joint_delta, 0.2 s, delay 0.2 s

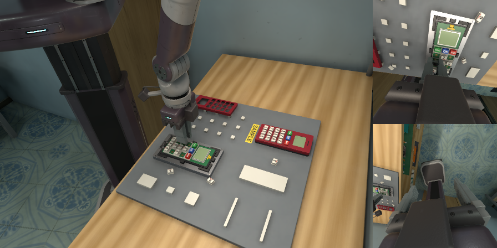R joints -22 15 31 115 0 19 22, 342 -77 287, 0 0 -100, 0 -100 0, 94. L joints 50 55 42 104 1 -21 11, 200 355 63, -1 0 -100, 88 -47 -1, 14. Torso joints 944. Base. Camera 716 427 572, -74 -9 -67, -1 99 -12

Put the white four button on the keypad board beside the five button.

R501501500499502501498500 L496514503487490491520496 B500500500
